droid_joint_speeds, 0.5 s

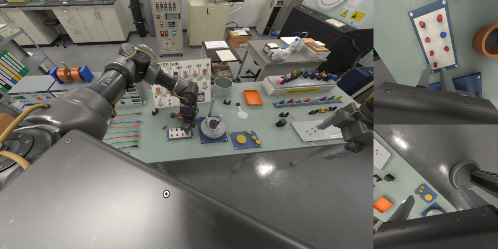R joints 129 39 -128 115 -68 22 -110, 480 -310 1181, 0 0 -100, -100 0 0, 110. L joints 85 23 -119 99 -61 -9 76, 480 187 905, 0 0 -100, 100 1 0, 24. Torso joints 868. Base. Camera 115 30 1552, 51 23 -82, 41 -91 0

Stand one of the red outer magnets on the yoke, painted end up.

[0.00, 0.00, 0.00, 0.00, 0.00, 0.00, 0.00, 0.00, -0.09, -0.01, -0.02, -0.09, 0.05, -0.02, -0.07, 0.78, 0.000, 0.000, 0.000, 0.000]
